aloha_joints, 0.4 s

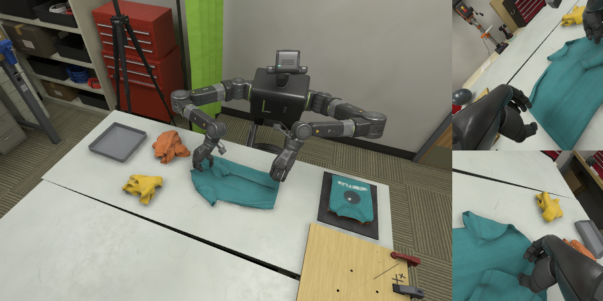R joints 111 52 -87 109 70 -103 106, 547 -270 47, -12 16 -98, 58 -79 -20, 30, tips 15 24 124, 21 69 126, 4 69 125, -12 70 122, -27 72 109. L joints 131 37 -99 110 79 -64 54, 553 63 121, 0 0 -100, -91 42 0, 30, tips 15 -24 124, 21 -69 125, 4 -69 125, -13 -70 122, -28 -72 109. Torso joints 102. Base. Camera 1304 6 1026, -66 -16 -73, -25 97 2
[2.280, 0.639, -1.734, 1.928, 1.385, -1.122, 0.951, 0.31, 0.015, -0.024, 0.124, 0.021, -0.069, 0.125, 0.004, -0.069, 0.125, -0.013, -0.070, 0.122, -0.028, -0.072, 0.109, 1.943, 0.907, -1.513, 1.894, 1.216, -1.800, 1.857, 0.32, 0.015, 0.024, 0.124, 0.021, 0.069, 0.126, 0.004, 0.069, 0.125, -0.012, 0.070, 0.122, -0.027, 0.072, 0.109, 0.102, 0.000, 0.000, 0.000]

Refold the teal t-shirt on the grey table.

[2.280, 0.638, -1.734, 1.929, 1.385, -1.122, 0.951, 0.32, 0.015, -0.024, 0.125, 0.021, -0.069, 0.126, 0.004, -0.069, 0.125, -0.013, -0.070, 0.122, -0.027, -0.072, 0.109, 1.947, 0.889, -1.511, 1.882, 1.119, -1.671, 1.606, 0.32, 0.016, 0.024, 0.124, 0.021, 0.069, 0.125, 0.005, 0.070, 0.125, -0.013, 0.070, 0.122, -0.027, 0.071, 0.109, 0.102, 0.000, 0.000, 0.000]
